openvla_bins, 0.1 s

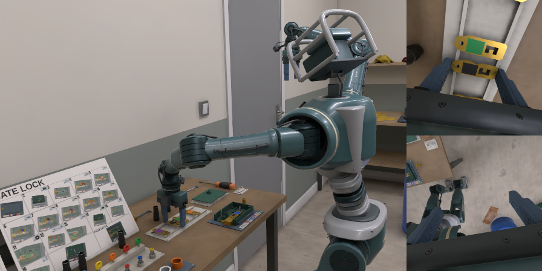R 403 -266 1583, 5 98 21, 58 -20 79, 110. L -110 321 1303, 5 98 21, 82 8 -57, 74. Base. Camera 595, -5 -98 -21

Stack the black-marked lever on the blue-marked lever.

128 128 128 128 128 128 255 128 128 128 128 128 128 155 128 128 128
